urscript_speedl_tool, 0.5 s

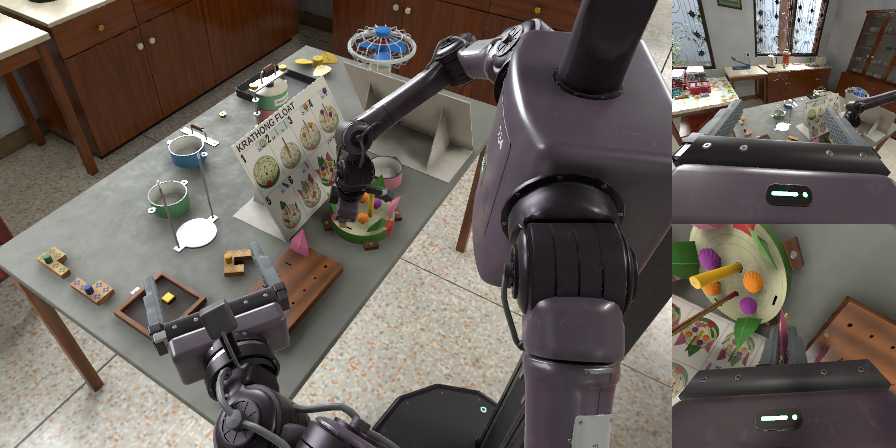R 22 922 941, -13 95 29, -11 28 -95, 10. L -144 450 369, -41 7 91, 91 0 41, 110. Base. Camera 1041, 0 71 70, 100 0 0

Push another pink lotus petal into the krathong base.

speedl(in_tool([0.023, -0.045, 0.032, 0.11, 0.20, 0.69]), a=5) # right
rq_move(254) # right
speedl(in_tool([0.000, 0.000, 0.000, 0.00, 0.00, 0.00]), a=5) # left
rq_move(0) # left
set_base([0.000, 0.000, 0.000])
